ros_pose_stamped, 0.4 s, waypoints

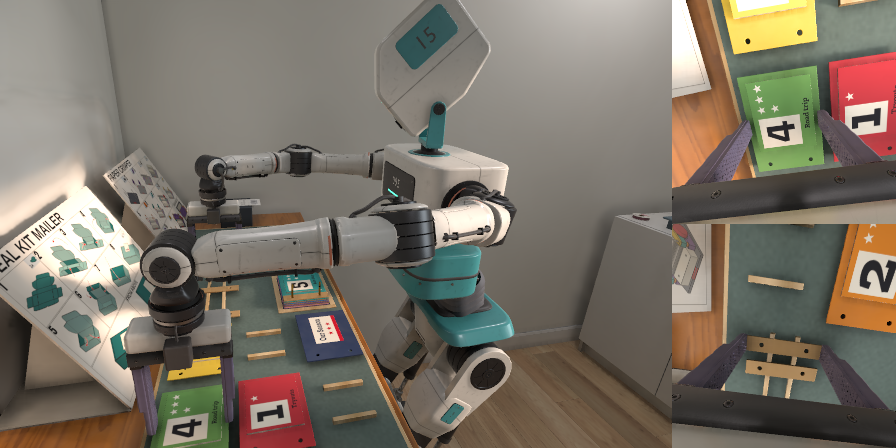R 597 -141 28, 0 0 -100, -100 -3 0, 105. L 602 409 32, 0 0 -100, -100 -3 0, 96. Base. Camera 503 885 505, -21 -91 -35, -98 21 3
right_pose: {position: {x: 0.5966, y: -0.1408, z: 0.0275}, orientation: {x: 0.717, y: -0.697, z: 0.000, w: 0.001}}
right_gripper: {position: 0.1045}
left_pose: {position: {x: 0.6021, y: 0.4086, z: 0.0315}, orientation: {x: -0.717, y: 0.697, z: -0.002, w: 0.001}}
left_gripper: {position: 0.0956}
base: {forward: 0.0000, left: 0.0000, turn_left: 0.000}

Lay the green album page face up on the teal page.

right_pose: {position: {x: 0.5965, y: -0.1412, z: 0.0276}, orientation: {x: 0.717, y: -0.697, z: -0.001, w: -0.002}}
right_gripper: {position: 0.0986}
left_pose: {position: {x: 0.6020, y: 0.4086, z: 0.0318}, orientation: {x: -0.717, y: 0.697, z: 0.000, w: -0.001}}
left_gripper: {position: 0.0782}
